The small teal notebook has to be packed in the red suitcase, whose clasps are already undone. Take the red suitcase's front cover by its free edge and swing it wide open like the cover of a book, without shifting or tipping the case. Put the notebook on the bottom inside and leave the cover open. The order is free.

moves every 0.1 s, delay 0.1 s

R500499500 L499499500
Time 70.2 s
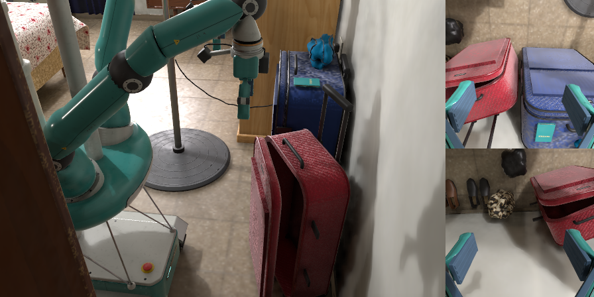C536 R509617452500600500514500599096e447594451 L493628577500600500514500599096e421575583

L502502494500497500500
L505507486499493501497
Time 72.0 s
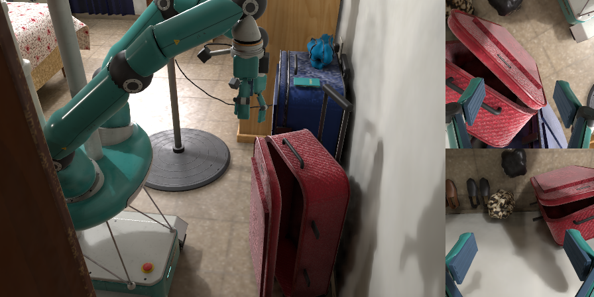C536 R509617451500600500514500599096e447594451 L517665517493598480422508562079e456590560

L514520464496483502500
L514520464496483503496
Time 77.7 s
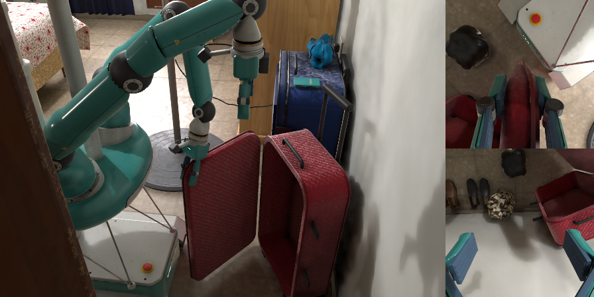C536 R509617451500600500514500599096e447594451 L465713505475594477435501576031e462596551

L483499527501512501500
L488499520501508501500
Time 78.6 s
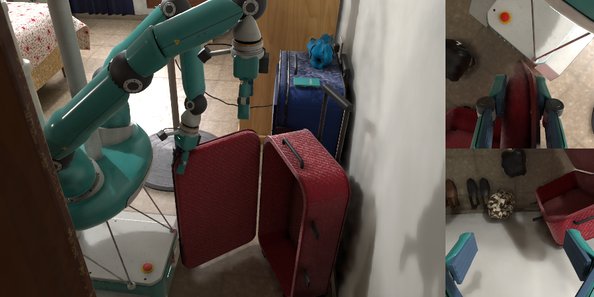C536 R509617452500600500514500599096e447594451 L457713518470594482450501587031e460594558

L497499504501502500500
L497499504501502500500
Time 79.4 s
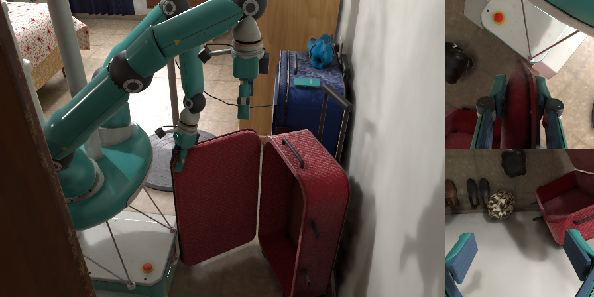C536 R509617451500600500514500599096e447594451 L455713522470594484454501589031e460593560

hold
hold
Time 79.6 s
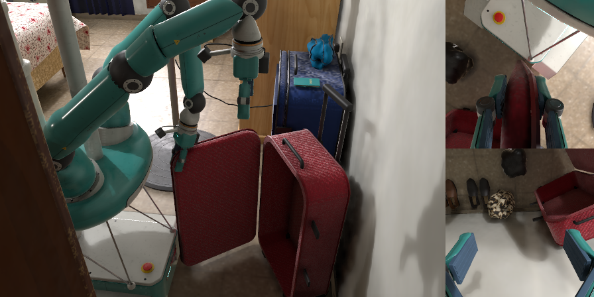C536 R509617452500600500514500599096e447594451 L455713522470594484454501589031e460593560

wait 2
L499499500500501500519
hold
L499499500501502500500
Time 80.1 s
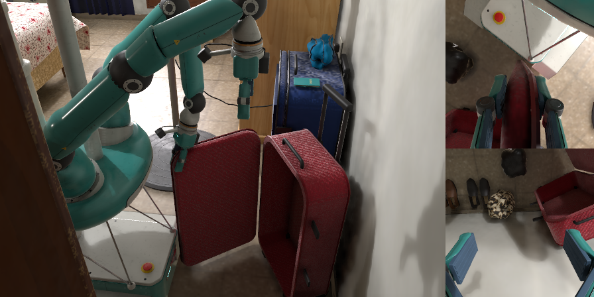C536 R509617451500600500514500599096e447594451 L455713522470594484454501589031e460593560

hold
L500499500500500500500
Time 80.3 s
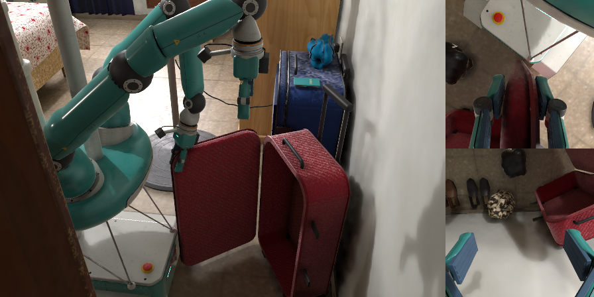C536 R509617452500600500514500599096e447594451 L455713522469594485455500589041e460593559

hold
L500498500500500500505
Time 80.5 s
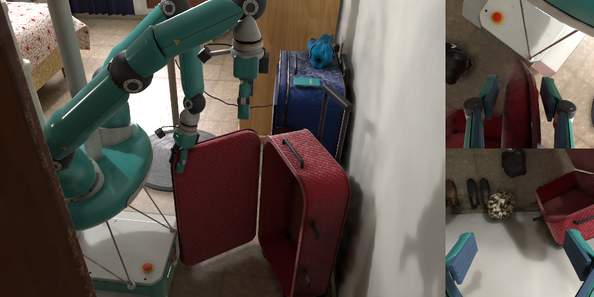C536 R509617451500600500514500599096e447594451 L455713522469594485455500589050e460593559

L500490500
L500478500500500500508
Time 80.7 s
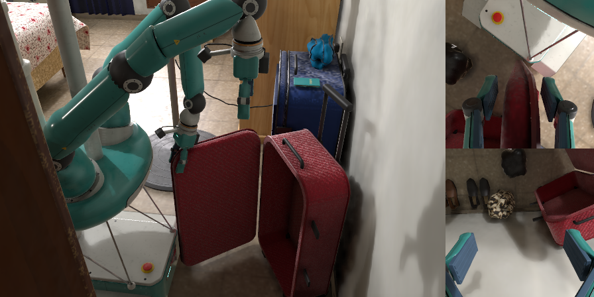C536 R509617451500600500514500599096e447594451 L455713522469594485455500589055e460593559

L499465500
L499455500500500500510
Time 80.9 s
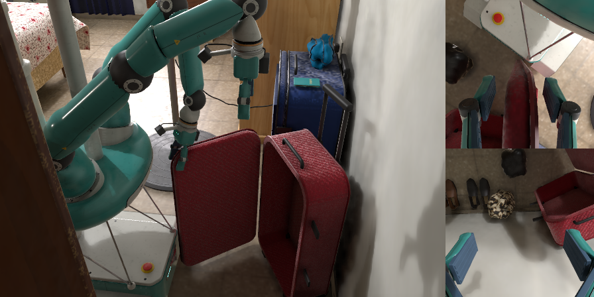C536 R509617451500600500514500599096e447594451 L455709522469594485455500589060e457590560

L503450503500501499500
L509450507500502498505
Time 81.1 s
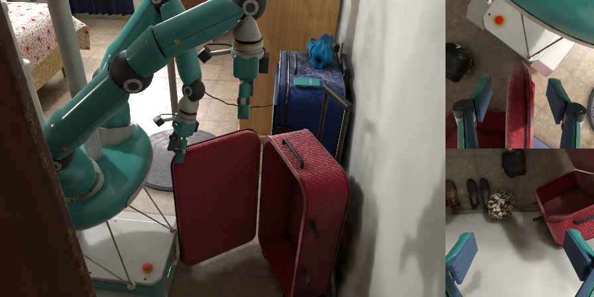C536 R509617451500600500514500599096e447594451 L455699522470594485455500589068e449584563

L518455513501503496500
L527463520501505493500
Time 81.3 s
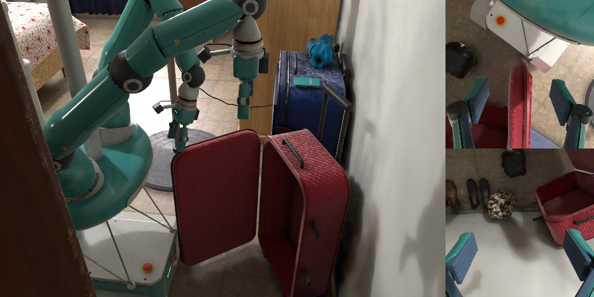C536 R509617451500600500514500599096e447594451 L457688523471595485456501590073e441579567

L534472525501506491500
L539478529502506490500
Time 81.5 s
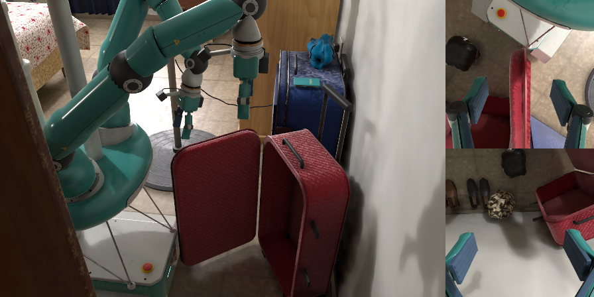C536 R509617451500600500514500599096e447594451 L463680527476596487459503591073e435577571

L541481530503507489500
L541483530503507489503
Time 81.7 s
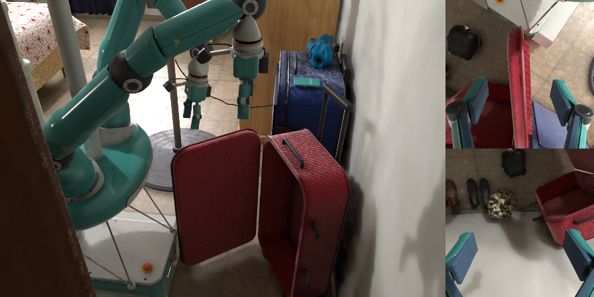C536 R509617452500600500514500599096e447594451 L471675534482598488464505593073e433576574

L541483530502507489500
L542482530502507488504
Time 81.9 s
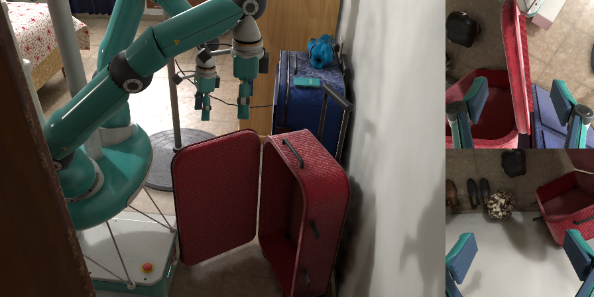C536 R509617451500600500514500599096e447594451 L480671540490599491469506595073e432576576

L542482531503507488500
L541483531503507488500
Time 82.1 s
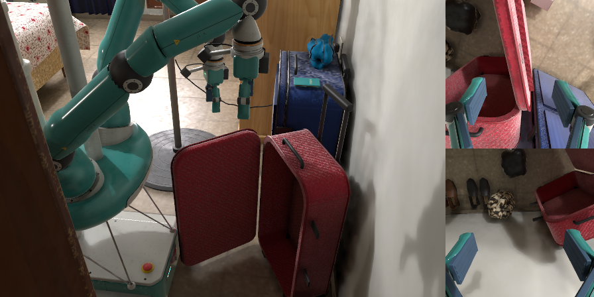C536 R509617452500600500514500599096e447594451 L489667547498600492475507597077e431577577

L541484530502507488500
L542484530502507488500
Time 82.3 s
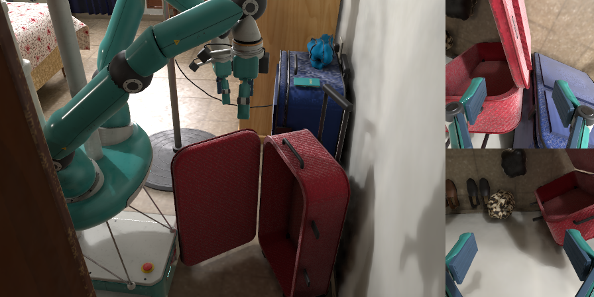C536 R509617451500600500514500599096e447594451 L498664553506600494481507598077e432577579

L542486530502507488500
L542488531502507488500
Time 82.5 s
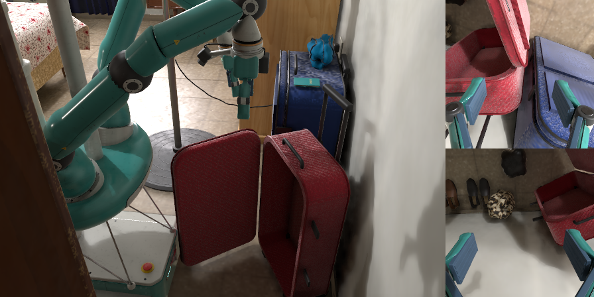C536 R509617451500600500514500599096e447594451 L507660560514599494487508599077e433578580

L543491531503507488500
L543493531503507488500
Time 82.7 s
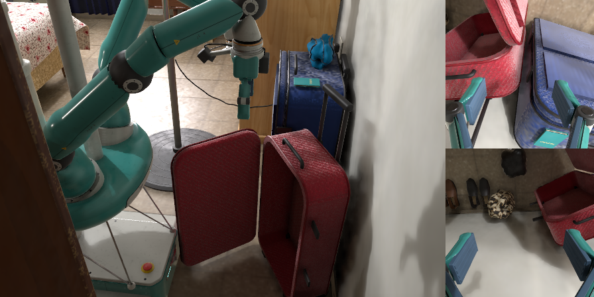C536 R509617451500600500514500599096e447594451 L516658567522597494493507599077e435580581

L543494531502507488500
L543495532502507487500
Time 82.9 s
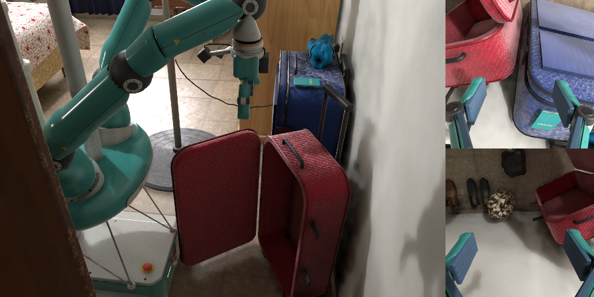C536 R509617451500600500514500599096e447594451 L526657574530595495499506600077e439582583

L543497531502507487500
L542498530502507488500
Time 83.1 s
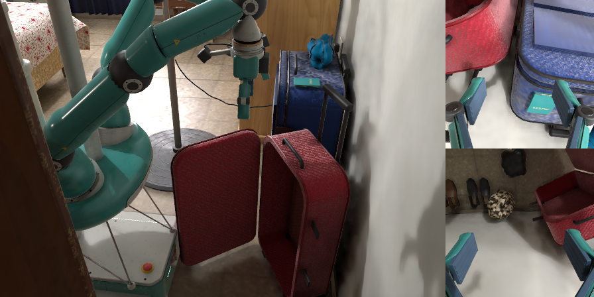C536 R509617452500600500514500599096e447594451 L535656581538592494505504600077e443585584

L536498526502506490500
L527498520501504492500
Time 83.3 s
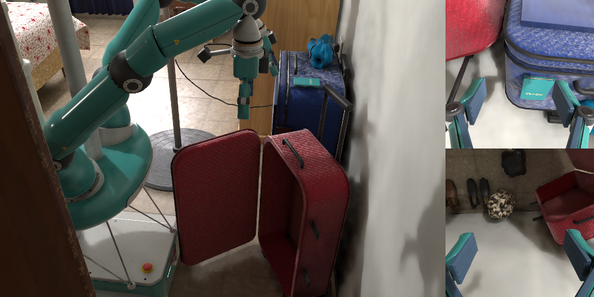C536 R509617451500600500514500599096e447594451 L545655587546589493511502599077e447589586

L516498512501502494500
hold
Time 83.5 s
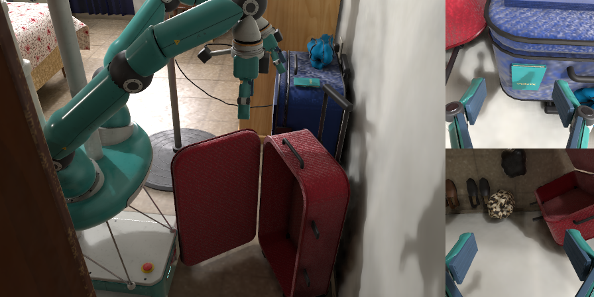C536 R509617452500600500514500599096e447594451 L551655592550586492514501599077e451592588

hold
hold
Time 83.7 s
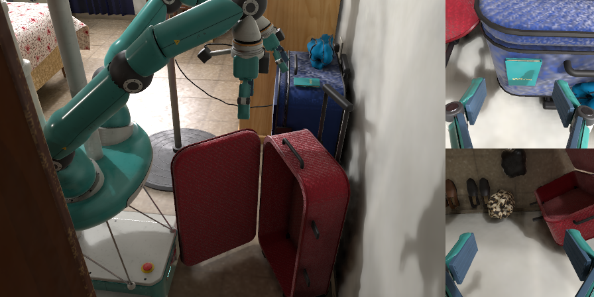C536 R509617452500600500514500599096e447594451 L552655593552585492515500599077e451593588

L500499500
L502499500
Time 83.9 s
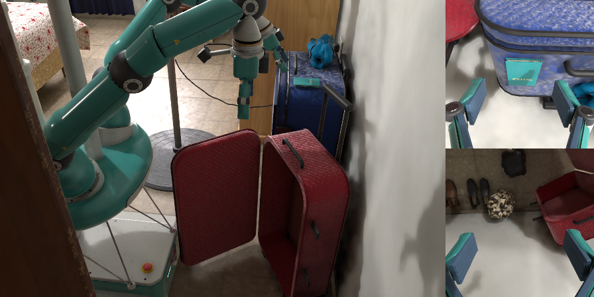C536 R509617451500600500514500599096e447594451 L552655593553585492515500599077e451593588

L509503500
L516509499
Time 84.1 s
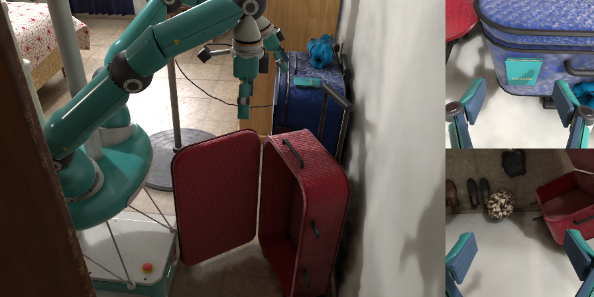C536 R509617451500600500514500599096e447594451 L553655593553585492515500599077e452593588

L524514499
L527516499
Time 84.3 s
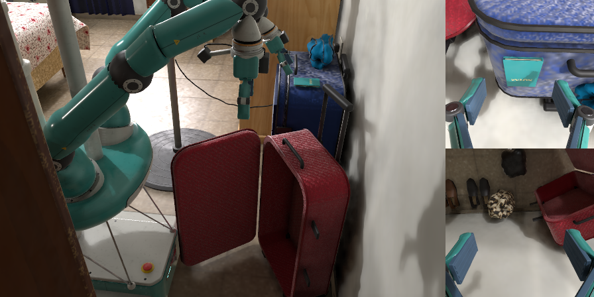C536 R509617452500600500514500599096e447594451 L558658593552585492515500599077e455596587

L523517499
L515517499
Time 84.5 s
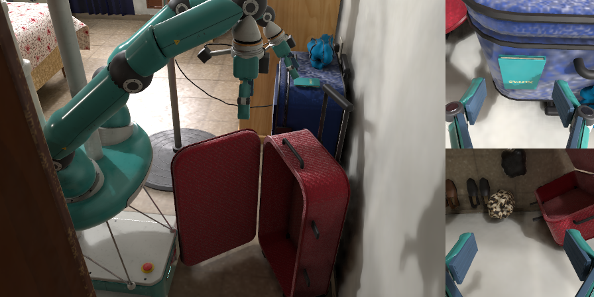C536 R509617451500600500514500599096e447594451 L564662593552585492515500599077e461603586

L508515499
L504511499
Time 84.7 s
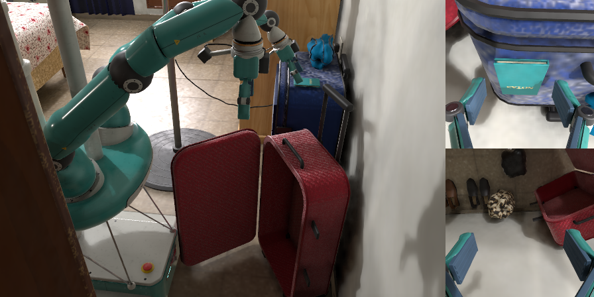C536 R509617451500600500514500599096e447594451 L566666592552585492515500599077e465607586

L502504500
hold
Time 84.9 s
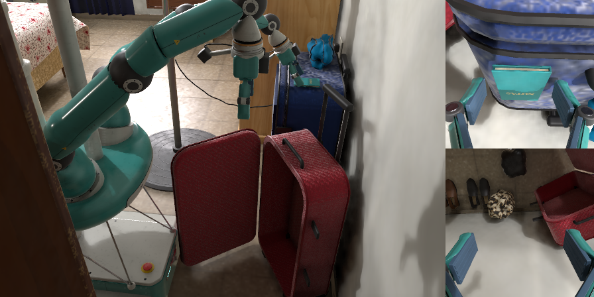C536 R509617451500600500514500599096e447594451 L567669592552585492515500599077e466609586

L499498500
L499499500500500500469
hold
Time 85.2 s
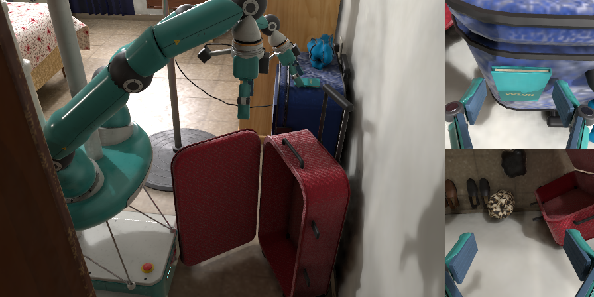C536 R509617451500600500514500599096e447594451 L567669592553585492515500599077e466609586

hold
L499498500
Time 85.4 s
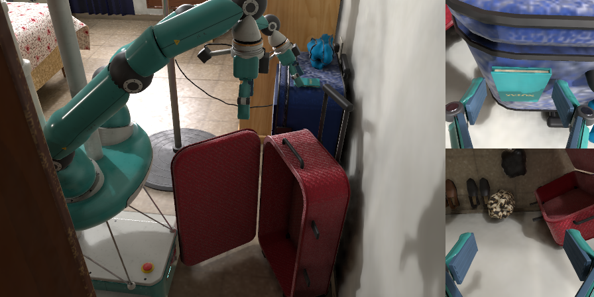C536 R509617451500600500514500599096e447594451 L567669592552585492515500599074e466609586

hold
hold
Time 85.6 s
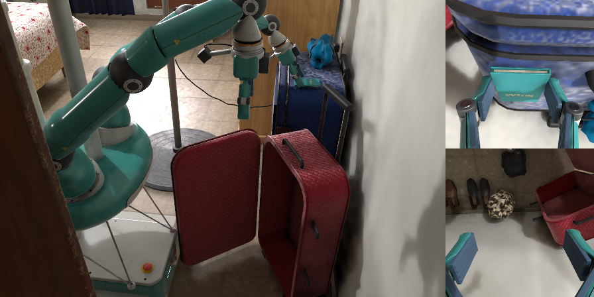C536 R509617451500600500514500599096e447594451 L567669592552585492515500599060e466609586

hold
hold
